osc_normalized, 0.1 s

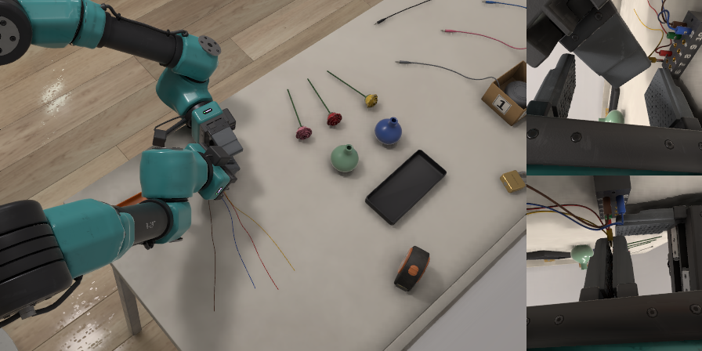R 803 -3 830, 67 22 -71, -32 95 0, 4. L 816 15 837, 18 -98 -6, 4 7 -100, 70. Camera 537 -540 1860, 27 42 -86, 92 -37 11

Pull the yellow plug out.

[-0.015, 0.011, 0.014, 0.000, 0.000, -0.021, 1.00, 0.000, 0.000, 0.000, 0.000, 0.000, 0.000, -0.55]
